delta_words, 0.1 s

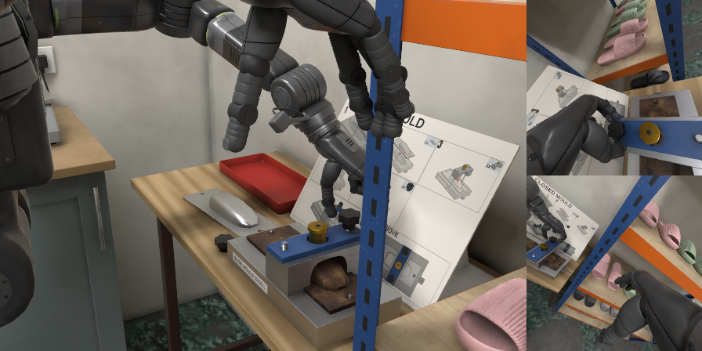R 33 118 400, 0 100 0, 92 0 40, 96, tips 15 -12 123, 21 106 124, 4 106 125, -13 107 122, -28 104 102. L 140 389 805, 0 100 0, -87 0 49, 44, tips 14 -17 124, 23 -76 126, 6 -76 125, -10 -41 66, -21 -39 59. Base. Camera 524, 0 37 93, 100 1 0

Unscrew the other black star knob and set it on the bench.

R right 0 tipaway 0 L away 1 cw 13 close 1t500501500m500500500r500500499l500500500 B500500500
